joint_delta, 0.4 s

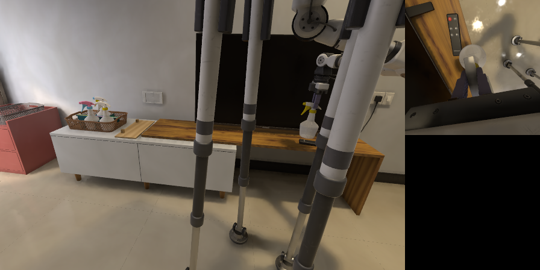R joints 84 73 -105 134 67 -91 -58, 558 -67 673, 1 0 -100, -94 -34 -1, 19. Torso joints 535. Base. Camera -621 -106 905, 79 48 -38, 53 -85 3

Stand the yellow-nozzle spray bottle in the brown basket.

R500500500501500500501481 B488550532
